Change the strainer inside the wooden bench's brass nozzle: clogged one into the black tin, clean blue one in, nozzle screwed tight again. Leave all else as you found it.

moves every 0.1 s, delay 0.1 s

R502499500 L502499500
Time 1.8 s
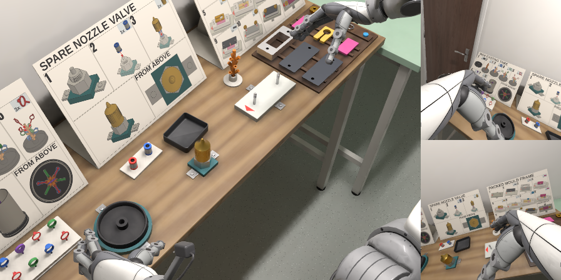C551 R560697475440566456451513586104t509490633i525612635m507613635r489613631e664718499 L465699348496560580600508499104t509510633i525388635m506387635r489387631e511747271

R502497500 L502496500
R501491500e499492500 L501490499e500492500
R501483499e499484500 L501483499e500484500
R502475499e499477500 L502476499e499477500
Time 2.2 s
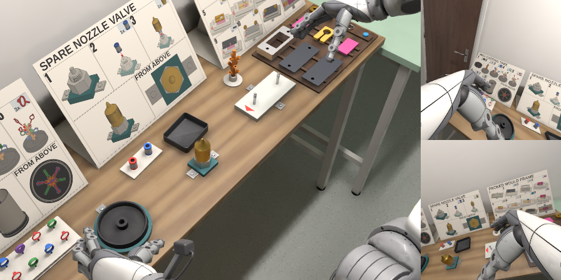C551 R560695475440566456451513586104t509490633i525612635m507613635r489613631e664717499 L465696348496560580600507499104t509510633i525388635m506387635r489387631e510746271

R502472499e498475500 L502472500e497474500
R502473500e498475500 L502472500e498474500
R501476500e499478500 L502475500e499477500
R502479500e500480500 L502479500e500480500
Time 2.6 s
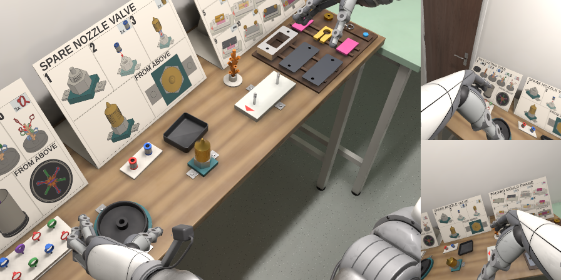C551 R560684475440567456451513586104t509490633i525612635m507613635r489613631e664707499 L465686348496560580600507499104t509510633i525388635m506387635r489387631e510735271

R502480499e500481500 L501479500e500481501
R502479499e500480500 L501478499e500479501
R501479500e500480500 L502479499e501480500
R501485500e501485500 L502485499e503485500
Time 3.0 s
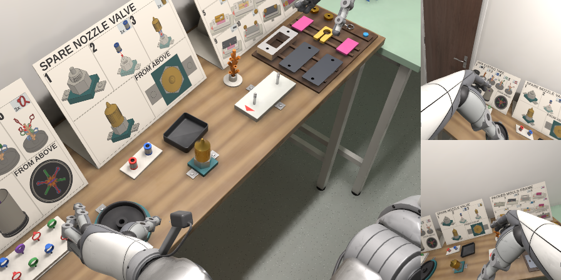C551 R560676475440566456451513586104t509490633i525612635m507613635r489613631e664698499 L465677348496560580600507499104t509510633i525388635m506387635r489387631e510727271

R502493500
hold
hold
hold
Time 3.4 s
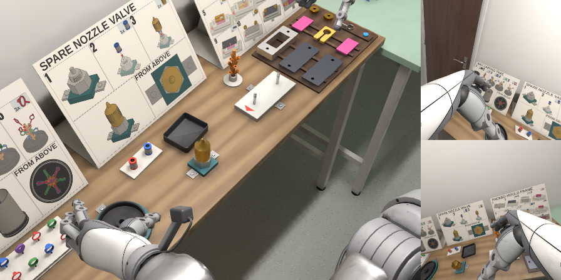C551 R560673475440567456451513586104t509490633i525612635m507613635r489613631e664694499 L465675348496560580600507499104t509510633i525388635m506387635r489387631e511723271

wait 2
L502498500r500503500
Lr499526500
Li501500500r499558481
Lr500563454
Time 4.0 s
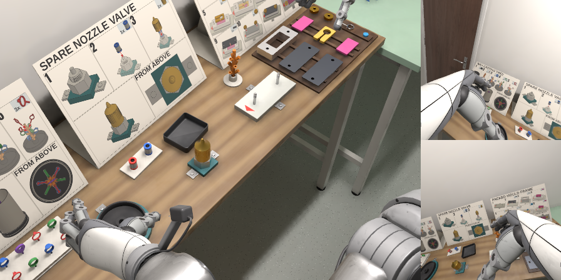C551 R560673475440567456451513586104t509490633i525612635m507613635r489613631e664694499 L465675348496560580600507499104t509510633i525388635m506387635r488394632e511723271

Lr501539446
Lr502513463
Lr501502486
Lr501501493
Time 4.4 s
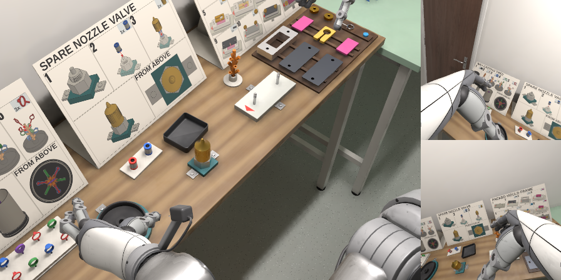C551 R560673475440567456451513586104t509490633i525612635m507613635r489613631e664694499 L465675348496560580600507499104t509510633i526388635m506387635r489456578e511723271

Lr500500496
Ri498500500m499491500r500498500 Lr500499497
Ri496500500m498468493r499474500
Ri493500500m499444471r499442481
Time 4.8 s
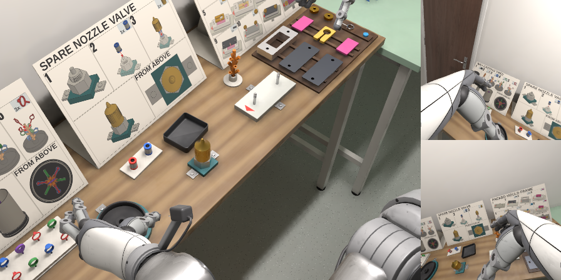C551 R560673475440567456451513586104t509490633i524612635m506611635r489613631e664694499 L465675348496560580600507499104t509510633i526388635m506387635r489457572e511723271

Ri493500499m501449453r500437454
Rm502469455r501461446
Rr502487463
Rm500497490r501498486
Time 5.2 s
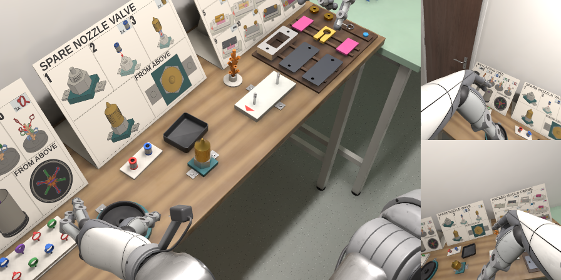C551 R560673475440567456451513586073t509490633i517609635m506550591r488545589e664694499 L465675348496560580600507499104t509510633i526388635m506387635r489456572e511723271

Rr501499493
hold
L502499501
L502500505502501498500
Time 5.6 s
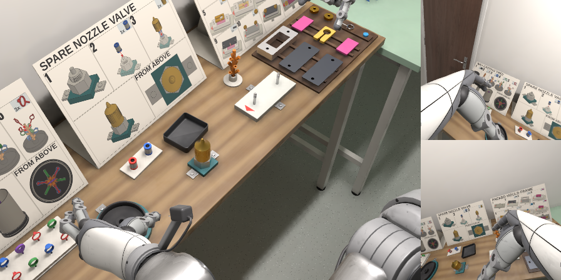C551 R560673475440567456451513586071t509490633i516608636m506547581r489543572e664694499 L465675348496560580600507499104t509510633i526388635m506387635r489456572e511723271

L503500511504502495500
L503501517505503493500
L504502522506503491500e490501512
L505502528507504488500e487502516
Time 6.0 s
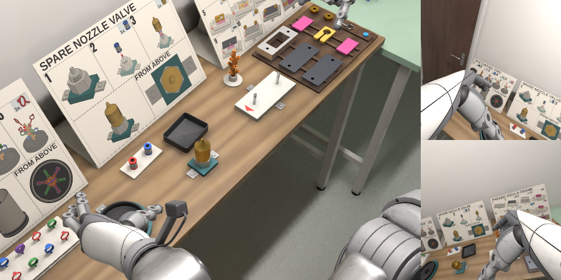C551 R560673475440567456451513586071t509490633i516608636m506547581r490543572e664694499 L466675353502557582600501497104t509510633i526388635m506387635r489456572e509723272

L507502533508505485500e485502519
L509502537509505483500e484501521
L511502541509505480500e482501524
L513502545508506478500e481499526
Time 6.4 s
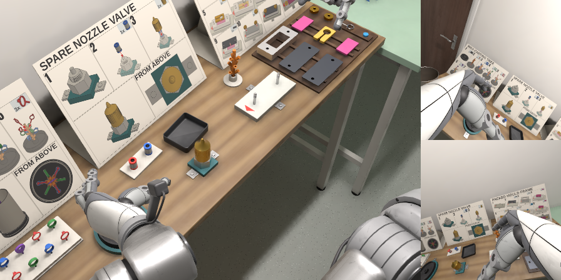C551 R560673475440567456451513586071t509490633i516608636m506547581r490543572e664694499 L469676366518545588598482490104t509510633i526388635m506387635r489456572e503724279

L516501549507506475500e480498527
L519501551506505473500e479495531
L522501552504505471500e479494533
L524501553501505469500e479492534
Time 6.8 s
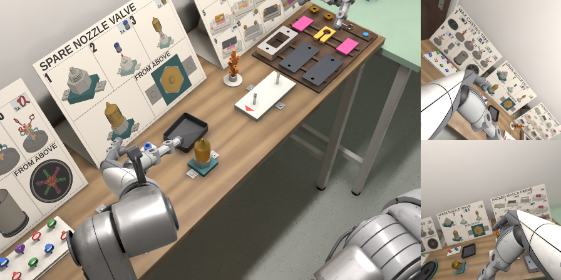C551 R560673475440567456451513586071t509490633i516608636m506547581r490543572e664694499 L475676386537526589584451479104t509510633i526388635m506387635r489456572e495723291

L526502552498504468500e479489535
L529502552495502467500e480488535
L531503551492501466500
L532505548488500466500
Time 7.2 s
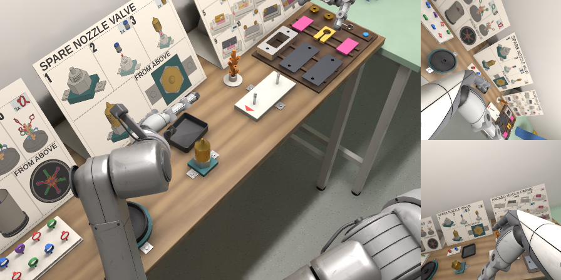C551 R560673475440567456451513586071t509490633i516608636m506547581r490543572e664694499 L486677409549507587552418477104t509510633i526388635m506387635r489456572e486718305

L532508545485498466500
L532509542481495467500e485476535
L531511539478493469500e486470533
L529513534475490470500e489470531
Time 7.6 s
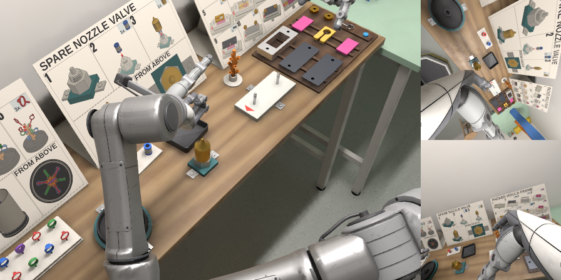C551 R560673475440567456451513586071t509490633i516608636m506547581r490543572e664694499 L498680428548501588507400497104t509510633i526388635m506387635r489456572e479710320

L526516529473488472500e491470530
L523518524471486474500e493470529
L519519519469483477500e494467524
L515518515469480479500e496465524
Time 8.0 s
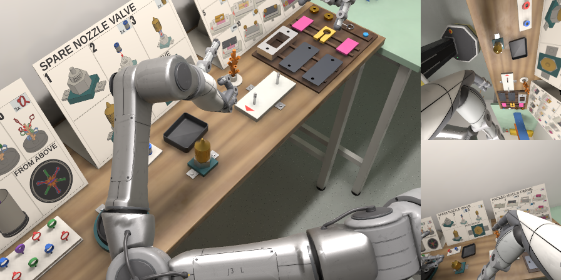C551 R560673475440567456451513586071t509490633i516608636m506547581r490543572e664694499 L508688442536517592464412531104t509510633i526388635m506387635r489456572e475697332

L511518510469478481500e497466520
Re501500500 L507517506469476482500e499467517
L503516501469475484500e501467515
L499515498470473486500e502470513
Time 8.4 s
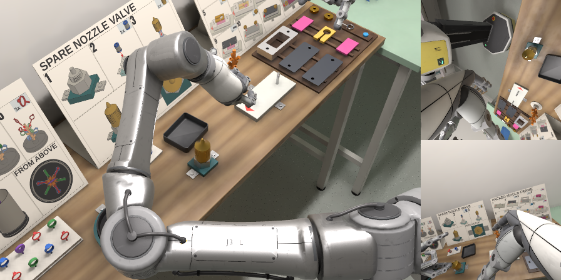C551 R560673475440567456451513586071t509490633i516608636m506547581r490543572e664694499 L512697446518550585430446547104t509510633i526388635m506387635r489456572e474682339

R501499499 L496512496472472487500e503470510
L493510494473472489500e503473506
L491507493475472490500e504473506
L490506492477472491500e504477504
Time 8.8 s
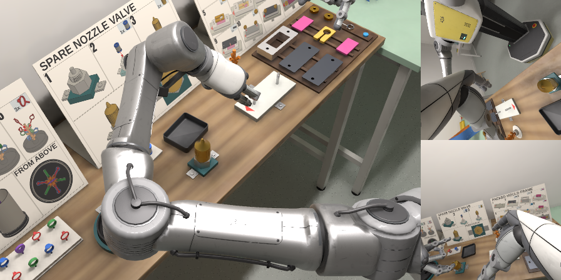C551 R560673475440567456451513586071t509490633i516608636m506547581r490543572e664694499 L509704444501579561407479529104t509510633i526388635m506387635r489456572e475670342

L489503491479473492500e504479501
L489501490481474492500e504481500
L489500491483475493500e505480500
L489500491485477494500e504484500
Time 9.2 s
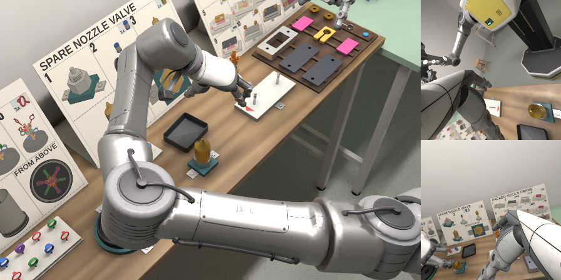C551 R560673475440567456451513586071t509490633i516608636m506547581r490543572e664694499 L504707440494595532400496494104t509510633i526388635m506387635r489456572e477660342

L490498492487479495500e504486500
L491498493489482495500e503489500
L493498494490484496500e503490500
L494498494492487497500e503491501
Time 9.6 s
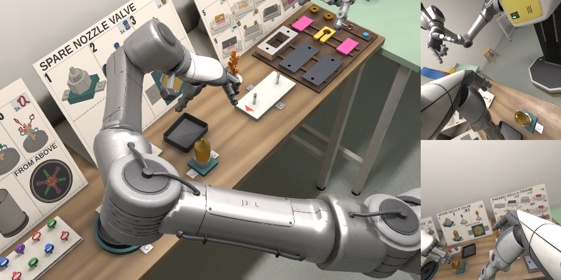C551 R560673475440567456451513586071t509490633i516608636m506547581r490543572e664694499 L499707436496599511406500465104t509510633i526388635m506387635r489456572e479654340

L495498495494490498500e502494501
L497498497496492498500e501496501
L499498498498495499500
hold
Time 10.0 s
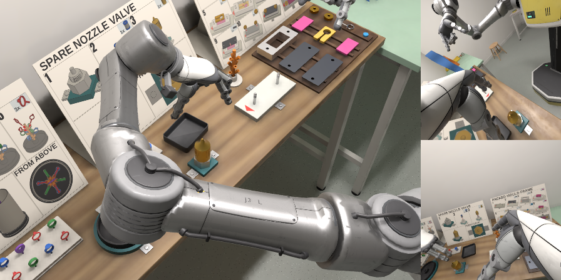C551 R560673475440567456451513586071t509490633i516608636m506547581r490543572e664694499 L497706434500600501413500450104t509510633i526388635m506387635r489456572e480651339

L501499499
L501499500500500500500
hold
hold
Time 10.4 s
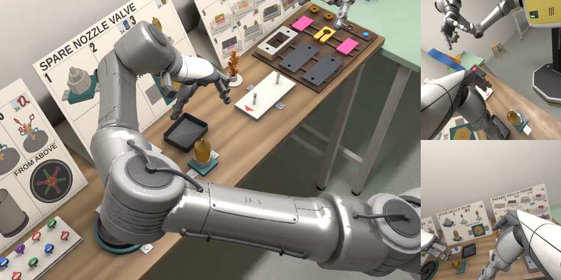C551 R560673475440567456451513586071t509490633i516608636m506547581r490543572e664694499 L496706433500600500414500449104t509510633i526388635m506387635r489456572e480650339

hold
L502498499
L503498499
hold
L502499499
hold
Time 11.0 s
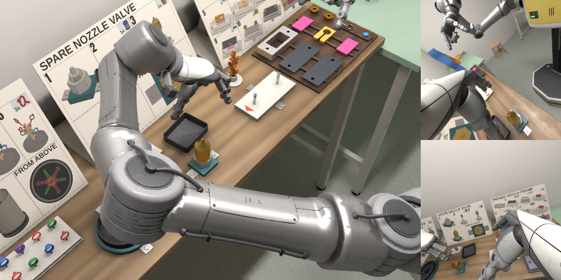C551 R560673475440567456451513586071t509490633i516608636m506547581r490543572e664694499 L497706433500600500414500449104t509510633i526388635m506387635r489456572e480650339

hold
R501506496502503498500t501505501i500501500 L502505499500505500500t501495501i500503501m500503500
R499514492504506495500t501508501i500497500 L502512499500509500500t501492501i500507501m500506500
R497524487507508492500t502510501i500493500 L502519500500514500500t502490500i500510500m500509500
R496532484509510490500t502510500i500490500 L501523500500517500500t502490500i500510500m500510500
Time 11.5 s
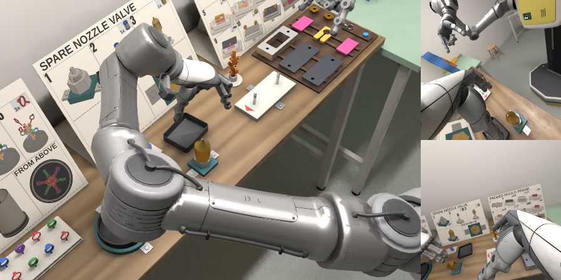C551 R560677473441571462456512589064t510496634i516605636m506547581r490543572e664692499 L497709433500600500410500456095t510504634i526393636m506392635r489456572e479651340

R496542483509512489500t502510500i500490500e479498499 L502526500500518500500t502490500i500509499m500511500
R496548484509512489500t502509500i500490500e478501499 L502525499500518500500t502490500i500509500m500511500
R496551485508510490500t502509500i500490500e481493498 L502520499500515501500t502489500i500510500m500511500
R498550486507509491500t502510500i500491500e486481499 L502514500500515501500t500499500i500501500m500501500
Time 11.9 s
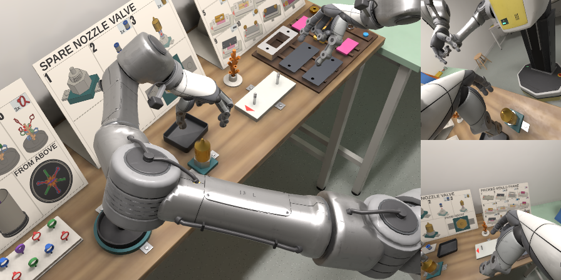C551 R558696467447583481473505596045t512508634i516592636m506547581r490543572e656690498 L497720433501600500402501481069t512491634i526406635m506405635r489456572e478657347

R500541489506507493500t502510500i500490500e486485498 L502507500500527501500t500489500i499506500m500505500r500500498
R500529493504505495500t502509500i500490500e488491499 L502502500499543501500t500500501i500501500m500502500r500500499
R501515497502503497500t501508500i500494500e492496499 L502499501499551501500t500497500i500505500m500505500r500501500e510501550
Rt501507500i500494499 L502498501499553501500t500492499i500505500m500505499r500500501
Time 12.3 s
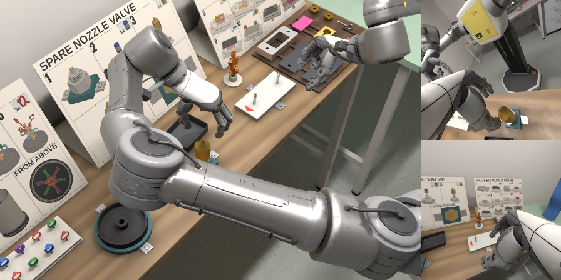C551 R557712464453588492482500598028t514520634i516581636m506547581r490543572e651685498 L497723433500600501404500526058t513485635i525411636m506410635r489456570e479660358

R502499499t500501499i501492498m500500499 L502498500499554501500t502477496i499512499m500511498r500500498
Rt500515497i502478495m501500497r500501498 L503499499499554501500t500500499i500501500m500501500r500499500
Rt500501500i499499500m501500500r500501500 L502498500499553501500t499509501r500500501e519481533
Rt500504500i500499501 L502498500499553502500e525463529
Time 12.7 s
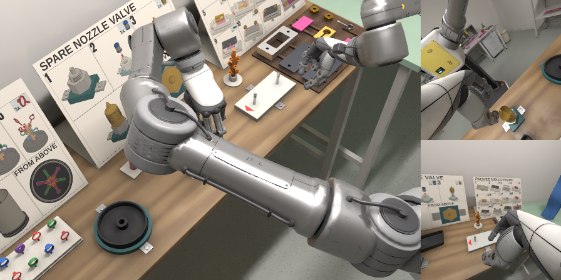C551 R557713464454588492483500598011t515529633i518566633m507547579r490543570e649684497 L497724433501600501449500586042t514475633i525417635m506417635r489456570e483659374

Rt499495501i499511502m500500502r500500501 L502497499499554502500e524461521
L502497499499554501500
L501497499500553501500
L500498499500553501500e506483496
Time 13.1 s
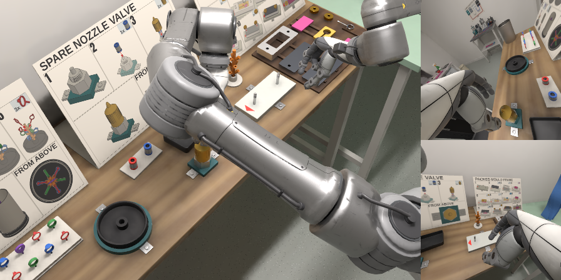C551 R557713464454588492483500598018t515527634i517575635m507547580r490544571e649684497 L498723433501600500523500597055t513485634i525414636m506414635r489457572e491645381

L500498499500554501500
L501498499500554501500
L501498500501553501500
L501498500501553501500
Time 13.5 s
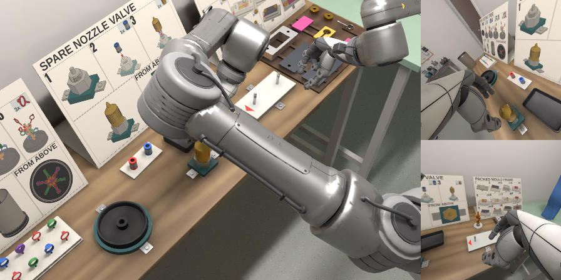C551 R557713464454588492483500598019t515526634i517576635m507547581r490544571e649684497 L497724433501600499584500554055t513485634i525414636m506414635r489457572e491639376

L501498499500553501500
L501498499500554500500
L501498499501554500500
L501498498501553500500
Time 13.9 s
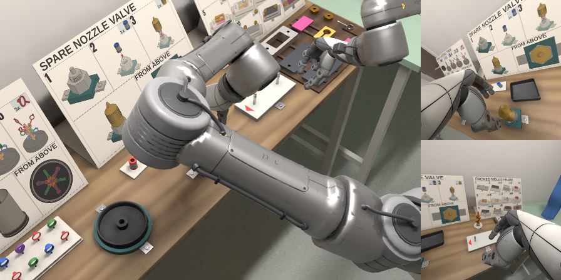C551 R557713464454588492482500598019t515526634i517576635m507547581r490544571e649684497 L497723433500600499598500480055t513485634i525414636m506414635r489457572e487637361

L501498498501553499500e490511444
L501498499501552499500
L501498499502546499500
L501499499502536499500
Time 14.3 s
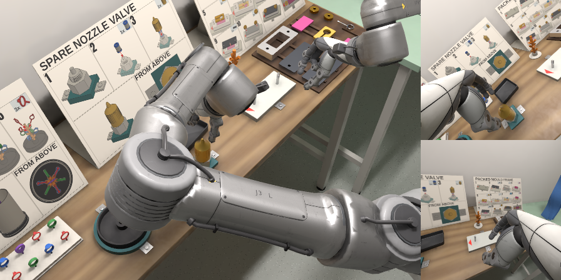C551 R557713464454588492483500598019t515526634i517576635m507547581r490544571e650684497 L497723433499600498559499419055t513485634i525414636m506414635r489457572e483641339

L501498500502521499500
hold
hold
hold
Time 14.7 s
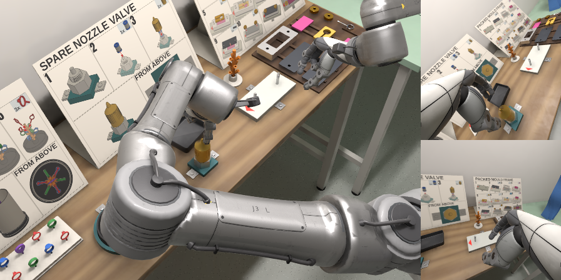C551 R557713464454588492483500598019t515526634i517576635m507547581r490544571e650684497 L497723433500600500536500407055t513485634i525414636m506414635r489457572e482645331

L501499499
hold
R502499499
hold
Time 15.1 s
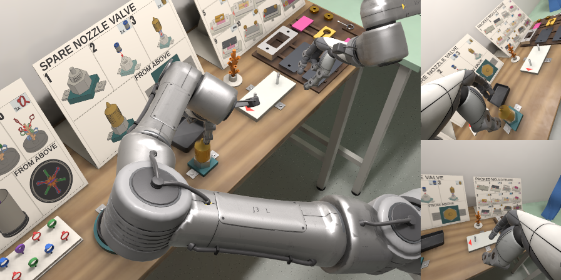C551 R557713464454588492483500598019t515526634i517576635m507547581r490544571e649684497 L497723433500600500536500407055t513485634i525414636m506414635r489457572e482645330

R502499499
hold
hold
L502508500t501496500i500504500m500503500
L502518501t501494499i500502500m500502500r500500499
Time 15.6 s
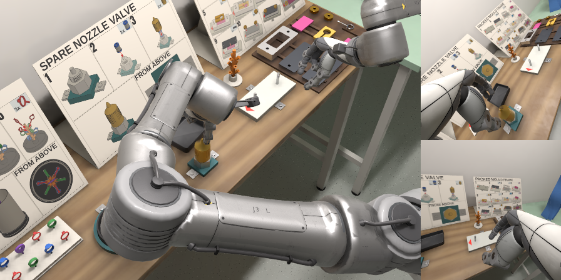C551 R557713464454588492483500598019t515526634i517576635m507547581r490544571e649684497 L497723433500600500536500407055t513485634i525414636m506414635r489457572e482645330

L502526501t501484498i500507499m500506499r500500497e497504514
L501529501t500499500i500501500m500502500r500500499
L502528500r500500501
L502526499
